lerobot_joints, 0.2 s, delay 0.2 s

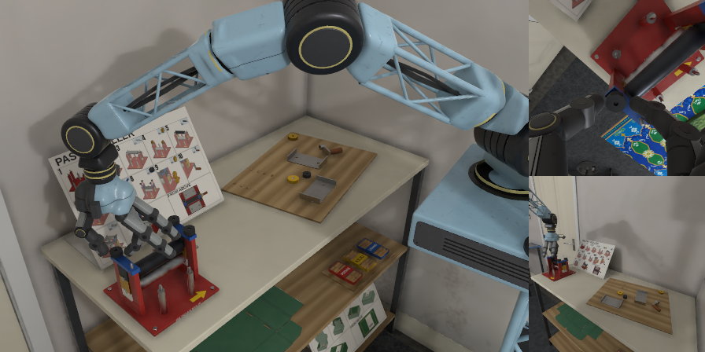R joints -55 56 -27 72 27 58 169, 692 534 1018, 0 0 -100, -81 -58 0, 32, tips 0 -29 176, 30 122 159, 0 27 178, -30 123 158. Torso joints 614. Camera -66 1014 1707, 51 -68 -52, -80 -60 -1
{"j1.pos": -55.2, "j2.pos": 56.1, "j3.pos": -27.4, "j4.pos": 71.8, "j5.pos": 26.9, "j6.pos": 58.4, "j7.pos": 168.7, "grip.pos": 21, "thumb_x.pos": 0.0, "thumb_y.pos": -28.9, "thumb_z.pos": 176.2, "index_x.pos": 30.3, "index_y.pos": 122.3, "index_z.pos": 158.7, "middle_x.pos": 0.0, "middle_y.pos": 26.6, "middle_z.pos": 178.3, "ring_x.pos": -30.3, "ring_y.pos": 123.1, "ring_z.pos": 158.4, "t1.pos": 614.1}

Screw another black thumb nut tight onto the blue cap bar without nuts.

{"j1.pos": -52.2, "j2.pos": 54.7, "j3.pos": -21.8, "j4.pos": 71.8, "j5.pos": 21.2, "j6.pos": 57.4, "j7.pos": 145.3, "grip.pos": 21, "thumb_x.pos": 0.0, "thumb_y.pos": -28.7, "thumb_z.pos": 176.4, "index_x.pos": 30.3, "index_y.pos": 124.1, "index_z.pos": 157.4, "middle_x.pos": 0.0, "middle_y.pos": 26.0, "middle_z.pos": 178.2, "ring_x.pos": -30.3, "ring_y.pos": 124.0, "ring_z.pos": 157.6, "t1.pos": 614.1}
